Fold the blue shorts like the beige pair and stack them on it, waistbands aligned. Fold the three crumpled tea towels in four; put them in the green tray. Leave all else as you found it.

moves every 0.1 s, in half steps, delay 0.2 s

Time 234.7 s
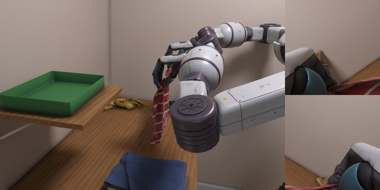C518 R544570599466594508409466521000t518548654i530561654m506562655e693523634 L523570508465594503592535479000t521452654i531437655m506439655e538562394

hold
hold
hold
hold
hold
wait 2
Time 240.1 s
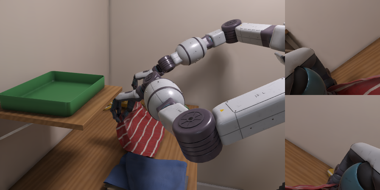C518 R498619613477597505405476522000t518548654i530561654m506562655e636522630 L477619521476597500595523477000t521452654i531437655m506439655e542575402

R496506501 L494506501
hold
hold
R500500500 L500500500
hold
hold
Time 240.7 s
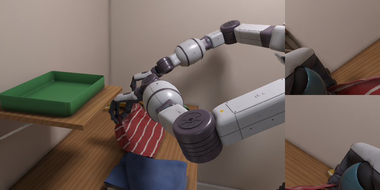C518 R496621613476597505406476522000t518548654i530561654m506562655e634523629 L475621522475597500594524478000t521452654i531437655m506439655e543576403

hold
R496500501502500502500 L496500501500500502500
R491502503501500504500 L491500503501500504500
R485504506503500509500e496512499 L485500504503500509500
R479502507504500513500 L479502505502500511500
R477502506504500513500 L475502504504500513500e502500502
R474500508502500514500 L473500506504500515500e502498502
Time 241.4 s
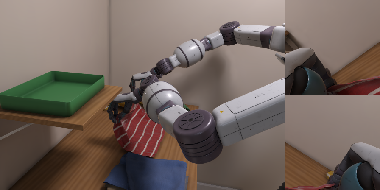C518 R494621614472596507407471521000t518548654i530561654m506562655e634525629 L473621522471596501593528478000t521452654i531437655m506439655e543576403

R472500508504500515500 L473502506504500515500e503502505
R475508506504500513500 L475508506504500513500e503510507
R470502507504500515500 L471500505504500515500e501506506
R470502507504500515500 L469500505504500515500e503504509
R470504507504500513500 L469504505504500513500e503506509
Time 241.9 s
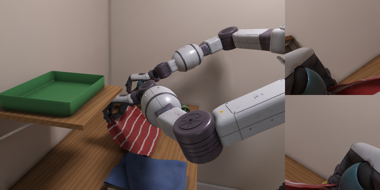C518 R486621616461592509411460520000t518548654i530561654m506562655e632532628 L465621524460592504589540479000t521452654i531437655m506439655e543577404

R468500507504500515500 L466500507504500513500e502504511
R470506507502500512500 L469504505504500513500e502506511
R471504505502500512500 L471504505504500513500
R475500504502500511500 L477502504502500511500
R485504504503500507500 L485504504501500506500
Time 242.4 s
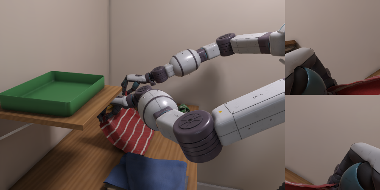C518 R477622618451586512416450519000t518548654i530561654m506562655e630542626 L456622525449586506584551481000t521452654i531437655m506439655e544578407

R492500501501500504500 L493500503
R498500500
hold
hold
hold
hold
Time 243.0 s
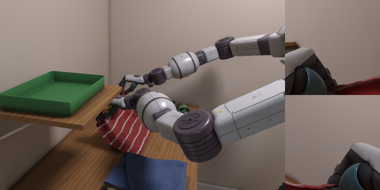C518 R474622618447584513418446519000t518548654i530561654m506562655e628546624 L453622526446584507582554481000t521452654i531437655m506439655e544579409

R504500499 L504500499
R509500497 L509500497
R515500496 L515502496
R519502495 L519502495
R523504496 L523504494
R527504496 L527504494e502506486
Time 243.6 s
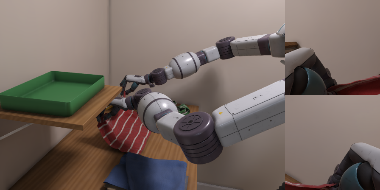C518 R476622618447584513418446519000t518548654i530561654m506562655e630546625 L455622525446584507582554481000t521452654i531437655m506439655e545580408

R532506493 L532506493e503506484
R536508492 L536508492e507508483
R538506492500500502500 L536508490502500502500e509512481
R538508492499500504500 L538510490501500504500e511514482
R540514493501500504500 L540516491e513518484
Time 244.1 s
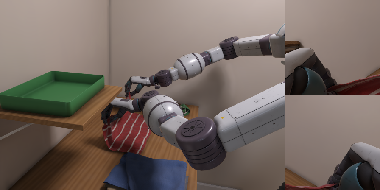C518 R485624616447584513418445519000t518548654i530561654m506562655e636547627 L463624523446584507582555481000t521452654i531437655m506439655e546582404

R537514494501500504500 L538512492501500504500e513516484
R536514492501500504500 L538514490501500504500e513516484
R537518494501500504500 L538518490501500504500e513518484
R536516492501498504500 L536516492501500504500e512518488
R536516494501500504500 L534518490499500504500e514518488
